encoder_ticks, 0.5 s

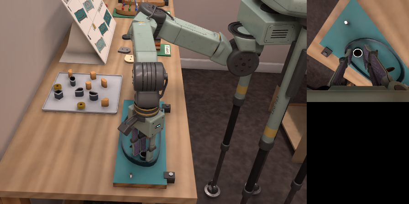R joints 11 110 -87 96 -69 90 51, 622 326 42, 0 1 -100, 57 -82 -1, 29. Torso joints 585. Base. Camera 740 936 687, -17 -78 -60, -98 17 6
2178,3305,1061,3145,1261,3075,2626,29,585,0,0,2048

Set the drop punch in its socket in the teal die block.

2266,3305,1162,3187,1221,3106,2620,29,586,0,0,2048
